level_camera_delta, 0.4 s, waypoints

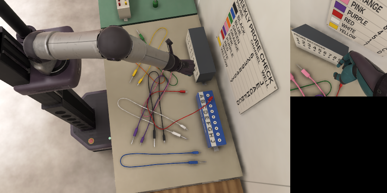R 151 1035 509, -4 98 18, 100 2 9, 9, tips 15 30 124, 15 64 125, 7 44 74, -10 40 66, -22 39 60. Base. Camera 1168, -5 94 33, 100 5 0

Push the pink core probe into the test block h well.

R448575559563530497499t500500500i500499500m500500500r500500500l500500500 B500500500
